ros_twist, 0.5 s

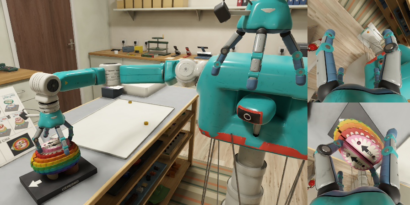R 422 -606 150, -1 0 -100, -96 27 1, 88, tips 0 -53 123, 81 0 120, 0 49 123, -77 0 122. L 418 -18 457, 0 0 -100, 0 -100 0, 126, tips 0 73 123, 73 0 123, 0 -73 123, -73 0 123. Base. Camera 865 -6 550, -84 -42 -35, -45 89 1

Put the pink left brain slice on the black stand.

right_twist: {linear: {x: 0.000, y: 0.000, z: -0.004}, angular: {x: 0.00, y: 0.00, z: 0.00}}
right_gripper: {position: 0.074}
right_thumb: {thumb_x: 0.000, thumb_y: 0.000, thumb_z: 0.000}
right_index: {index_x: 0.000, index_y: 0.000, index_z: 0.000}
right_middle: {middle_x: 0.000, middle_y: 0.000, middle_z: 0.000}
right_ring: {ring_x: 0.000, ring_y: 0.000, ring_z: 0.000}
left_twist: {linear: {x: 0.000, y: 0.000, z: 0.000}, angular: {x: 0.00, y: 0.00, z: 0.00}}
left_gripper: {position: 0.126}
left_thumb: {thumb_x: 0.000, thumb_y: 0.000, thumb_z: 0.000}
left_index: {index_x: 0.000, index_y: 0.000, index_z: 0.000}
left_middle: {middle_x: 0.000, middle_y: 0.000, middle_z: 0.000}
left_ring: {ring_x: 0.000, ring_y: 0.000, ring_z: 0.000}
cmd_vel: {linear: {x: 0.000, y: 0.000}, angular: {z: 0.000}}
